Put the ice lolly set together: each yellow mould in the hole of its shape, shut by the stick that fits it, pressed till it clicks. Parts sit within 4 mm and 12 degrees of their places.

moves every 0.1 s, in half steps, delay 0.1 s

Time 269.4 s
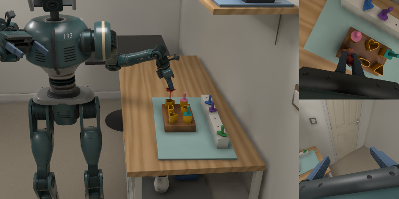C527 R404613559578532447452476415110e318658583 L536708693534594509526500404014e457684724

L498566498
L500558500
L500544500
L500532500500500502500
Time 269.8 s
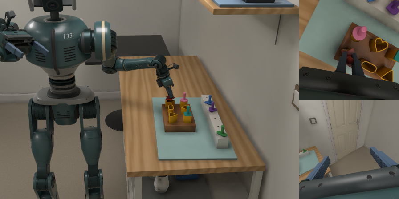C527 R404613559578532447452476415110e318658583 L536721693534594510527500404014e453687721

L498526500
L500522500
L500520500500500500500
hold
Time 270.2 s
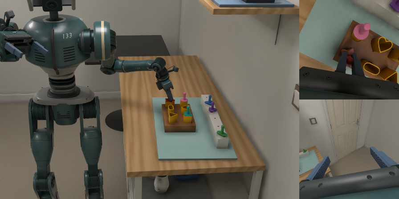C527 R404613559578532447452476415110e318658583 L536724693534594510527500404014e451688720

hold
hold
L500510498
L500502498500500502516
L500500500
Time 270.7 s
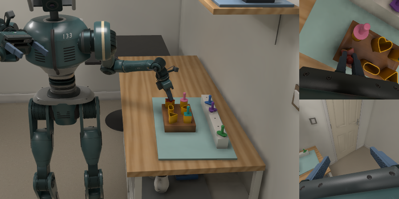C527 R404614559578532447452476415110e317658583 L536724693534593510527500404014e451688720

hold
hold
L502496500
L502470500
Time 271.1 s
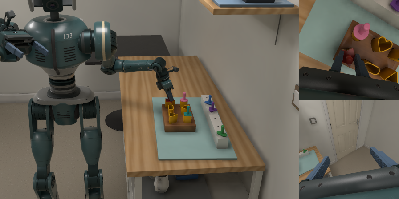C527 R404613559578532447452476415110e318658583 L536724693534594510527500404030e451688721

L502438498
L512418495500510500500e541480518
L529416493500520500500e557474519
L556436485500530500500e571472516
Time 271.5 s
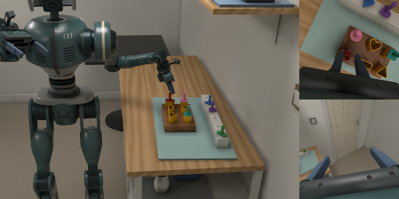C527 R404613559578532447452476415110e318658583 L537713692534594509525500403030e456685723

L578462479500536500500e582474507
L593484474500540500500
L599494473500540500500
L601504473500540498500e580484481
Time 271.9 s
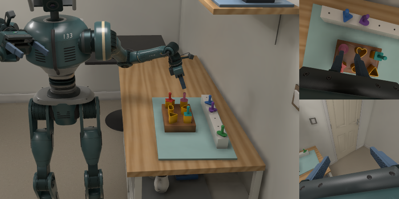C527 R404613559578532447452476415110e318658583 L552704688535594501500501400030e473679725

L601514473500540498500e576504461
L599524471498540500500e572504456
L599530471498540500500e572492460
L593542474500540498500e566484464
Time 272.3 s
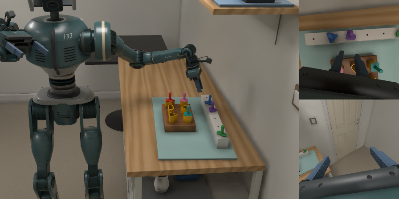C527 R404613559578532447452476415110e318658583 L576707682533594489468500405030e490678719

L580550477500538498500e558486461
L556554483500532498500e539494467
L533550491500524498500e522502478
L512532497500514498500
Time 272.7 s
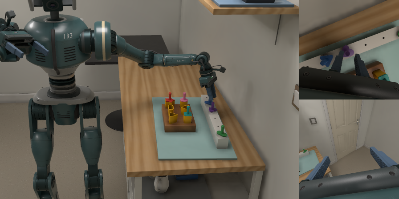C527 R404613559578532447452476415110e317658583 L590715678530594482447500415030e502675711

hold
L500502500
hold
L500504500
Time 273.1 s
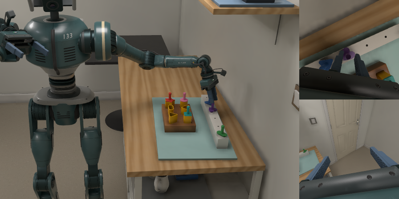C527 R404613559578532447452476415110e318658583 L591719678530593480442501419030e503675710

L500522498
L500540498
L500548500
L500544500498500500492
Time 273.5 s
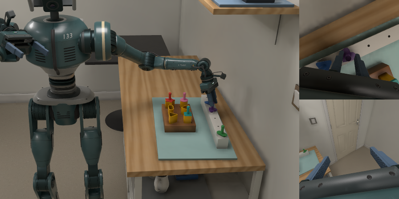C527 R404613559578532447452476415110e318658583 L592723677530593480442501419030e503676709

L500530500
L500514500
hold
hold
L500502500500500500478
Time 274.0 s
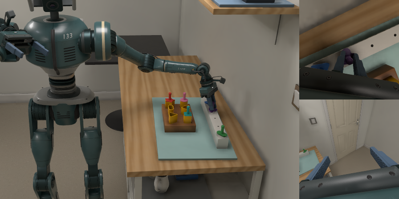C527 R404613559578532447452476415110e318658583 L592729677530593479442500419022e502678708

hold
hold
hold
L500496500
L500474500
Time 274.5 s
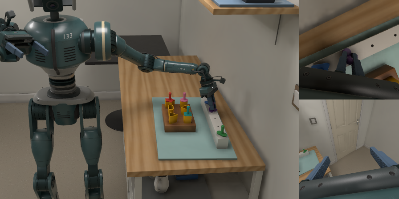C527 R404613559578532447452476415110e318658583 L592729678530593479442501419014e502678708

L502444500
L500416500500498500500e509478511
L498406502500494500500
L488424501500482500500
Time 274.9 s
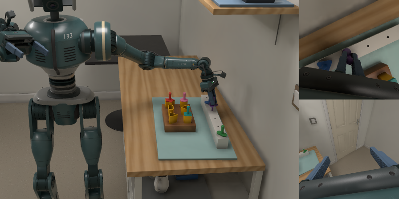C527 R404613559578532447452476415110e318658583 L592719678530593479442500418014e503675710

L476450498502470500500
L464470499500464500500
L458476498500462500500
L452482496500462500500
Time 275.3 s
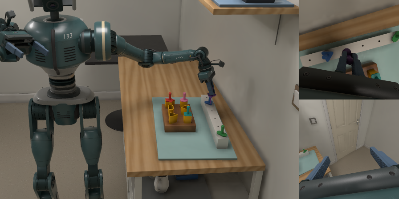C527 R404613559578532447452476415110e318658583 L587707677533593485458501409014e501674713

L450486496500462502500
L448492495500462502500
L448494495500464500500
L446496495500464500500e476524498
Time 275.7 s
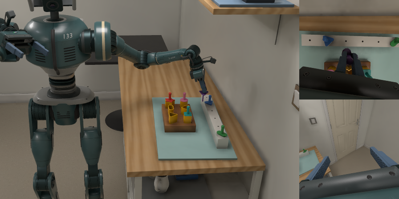C527 R404613559578532447452476415110e318658583 L578704676536593493481500402014e495677715

L446500495500462502500
L448502493500462502500
L450506496500462502500e484508505
L454510496500464500500e485496513
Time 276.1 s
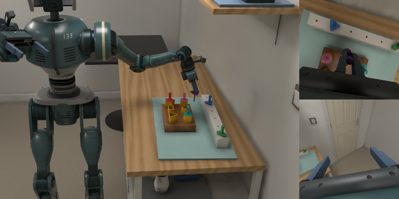C527 R404614559578532447452476416110e318658583 L566703675536593503508500400014e490682715

L460516496500466500500e489490515
L472520497500472500500e493492511
L484520499500478500500e497494506
L494512499e500498504
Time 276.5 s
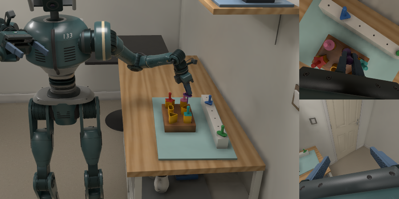C527 R404613559578532447452476415110e318658583 L557706674534593512533500406014e488681717

L498504500498496502500e500498502
hold
L500500500500500500500
hold
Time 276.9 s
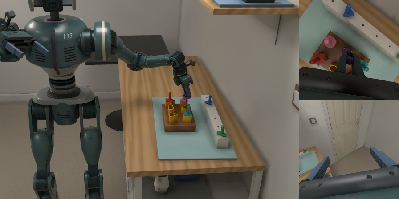C527 R404613559578532447452476415110e318657583 L556708674532594514540499409014e488680718

hold
L500526500
L500554500
L500566502502498502500
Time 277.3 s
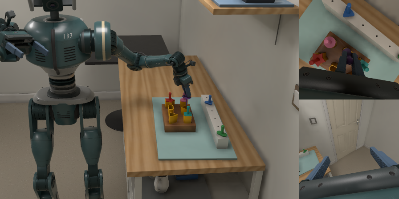C527 R404613559578532447452476415110e318658583 L556709674533593514540500408014e487681718

L500558500
L500544500500500500500
L500532500
L500524500
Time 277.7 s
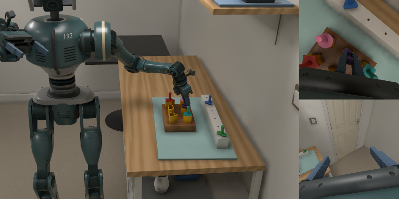C527 R404614559578532447452476415110e317658583 L556722674532594515541501409014e484684717

L500522500
L500520498
hold
hold
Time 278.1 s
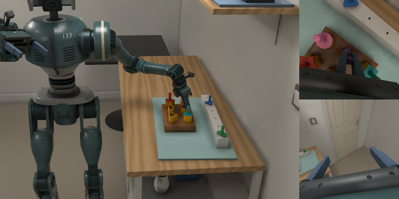C527 R404613559578532447452476415110e317658583 L556724675533593515541500409014e483684717

L500510500
L500500500500500502516
hold
L500498498
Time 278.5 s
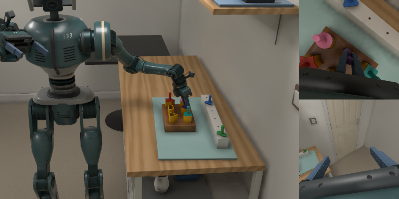C527 R404614559578532447452476416110e317658583 L556724675532593515541500409016e483684717

L500498500
L504496502
L517480512
L534464523500502500500
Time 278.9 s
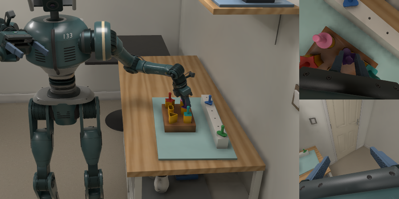C527 R404613559578532447452476415110e318658583 L556724675532594515541500409030e483684717

L557460539500504500500
L576466553500504500500
L587474560498504500500
L591484562498504500500
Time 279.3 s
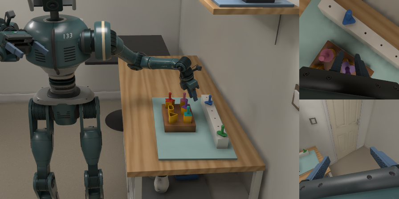C527 R404613559578532447452476415110e318658583 L565717681532594514539501408030e489679718

L589496562500504500500
L583506558500504500500
L564518544
L541526530502502498500
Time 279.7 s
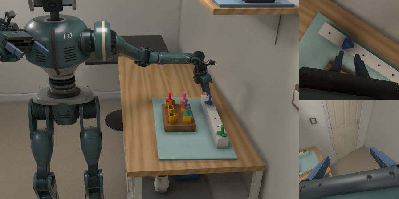C527 R404613559578532447452476415110e317658583 L586715695532594512536500407030e498673716

L521520514502502498500
L508508505
hold
hold
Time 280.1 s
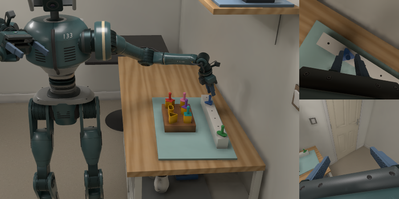C527 R404613559578532447452476415110e317658583 L592718699533594513535500406030e502672714

L496524498
L496546498e491524489
L496554498
L498548500500500500492
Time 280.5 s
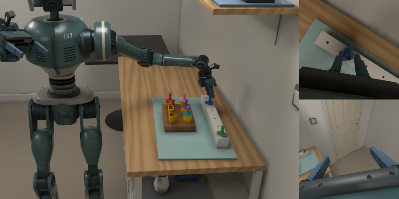C527 R404613559578532447452476415110e317658583 L591723699533594513535500406030e501674713

L500530500
L500514500
hold
hold
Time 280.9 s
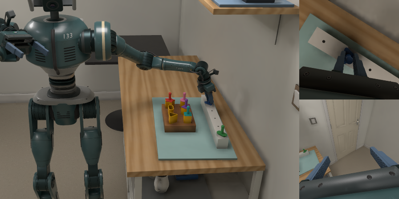C527 R404613559578532447452476415110e318658583 L591730699533593513535500406022e500677711

L500502500500500500478
hold
hold
hold
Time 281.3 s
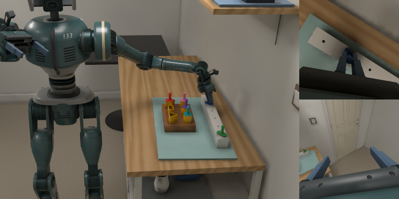C527 R404613559578532447452476415110e318658583 L591730699533593513535500406014e500677711

L500498502
L500472502
L500438502
L500406498500502500500
L494392495500506500500
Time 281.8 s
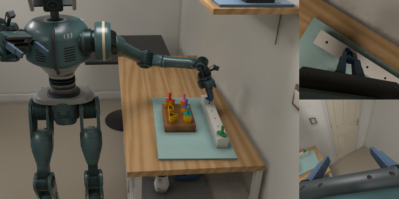C527 R404613559578532447452476415110e318658583 L591721699533593513535500406014e500675713

L478396480500514500500e497486514
L455410462500524500500e485510507
L435434446500530500500e473516512
L422456435500532500500e468512517
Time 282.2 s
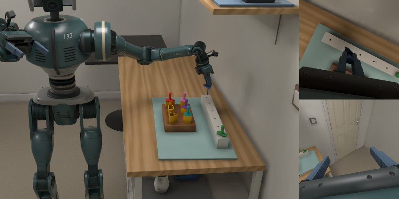C527 R404614559578532447452476416110e318658583 L585701693535593508523500403014e499671716

L414474428500532502500e467514515
L410486426500532502500
L411496424500532502500
L409506421498532502500
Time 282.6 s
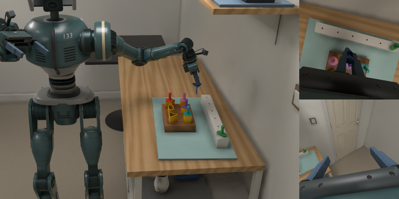C527 R404613559578532447452476415110e318657583 L566695678536593501500501400014e492674719

L409514421498532502500
L411524424500532502500
L414534426500534502500
L420544431498534502500
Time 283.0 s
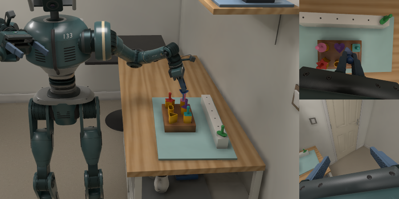C527 R404613559578532447452476416110e318658583 L547698663535594493477501403014e486678721

L440550448498528502500
L463548469500520500500
L483532484500512500500
hold
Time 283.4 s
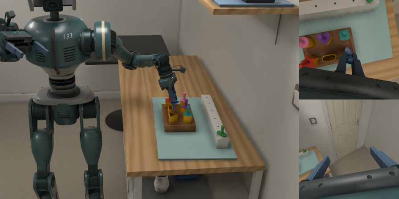C527 R404613559578532447452476415110e318658583 L536708653532594486460500408014e481680721

hold
hold
L500526502500498502500
L498554502502496504500
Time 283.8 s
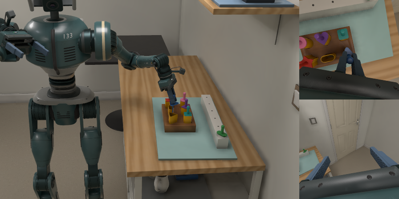C527 R404613559578532447452476415110e318658583 L536709653532594486459500409014e480681721

L498564502502496504500
L498558500
L498544500
L500530500
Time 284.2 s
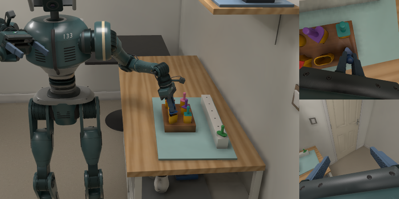C527 R404613559578532447452476415110e318658583 L536722653530594487461500408014e476683721

L500524500
L500522500
L498520502
hold
